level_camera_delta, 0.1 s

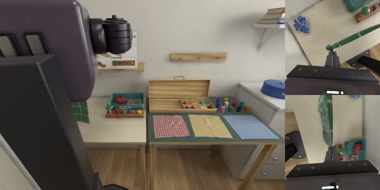R -397 399 768, -12 94 31, 7 -31 95, 2. L -634 387 766, 14 94 30, 81 6 -58, 2. Base. Camera 1482, -1 48 88, 100 2 0

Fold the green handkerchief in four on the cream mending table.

R502496502500499502498 L502501500500500500503 B500500500
